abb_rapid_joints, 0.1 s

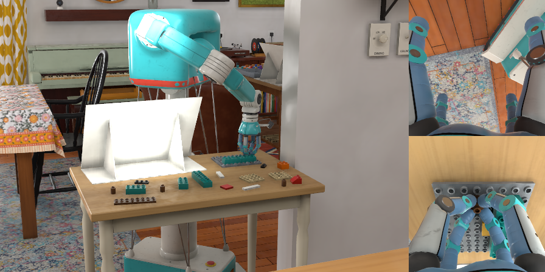R joints 66 28 -98 95 -114 64 1, 358 -102 768, -1 -2 -100, -6 -100 2, 10, tips 0 -10 123, 11 0 122, 0 13 123, -12 0 123. L joints -39 6 3 48 61 -14 98, -131 349 476, 7 -3 -100, 97 -22 8, 126, tips 0 73 123, 73 0 123, 0 -73 123, -73 0 123. Torso joints 512. Base. Camera 1049 -2120 1339, -39 89 -23, 92 40 0
T_ROB_R: MoveAbsJ [66.3,28.4,-98.2,94.9,-114.0,63.7,0.7], vmax, fine, tool0;
T_ROB_R: g_MoveTo 9.6;
T_ROB_R: Set_thumb [0.0,-10.2,123.0];
T_ROB_R: Set_index [10.8,0.0,122.5];
T_ROB_R: Set_middle [0.0,12.8,122.9];
T_ROB_R: Set_ring [-12.4,0.0,122.6];
T_ROB_L: MoveAbsJ [-39.0,6.1,2.8,48.5,61.2,-14.5,98.2], vmax, fine, tool0;
T_ROB_L: g_MoveTo 126.1;
T_ROB_L: Set_thumb [0.0,72.7,123.1];
T_ROB_L: Set_index [72.8,0.0,123.1];
T_ROB_L: Set_middle [0.0,-72.8,123.1];
T_ROB_L: Set_ring [-72.8,0.0,123.1];
Set_torso [511.5];
Set_base [0.0,0.0,0.0];

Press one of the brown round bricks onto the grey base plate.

T_ROB_R: MoveAbsJ [66.2,28.3,-98.2,94.8,-114.0,63.7,0.6], vmax, fine, tool0;
T_ROB_R: g_MoveTo 0.0;
T_ROB_R: Set_thumb [0.0,-8.7,122.6];
T_ROB_R: Set_index [8.8,0.0,121.5];
T_ROB_R: Set_middle [0.0,10.5,122.1];
T_ROB_R: Set_ring [-10.6,0.0,121.7];
T_ROB_L: MoveAbsJ [-39.1,6.1,2.9,48.6,61.1,-14.5,98.3], vmax, fine, tool0;
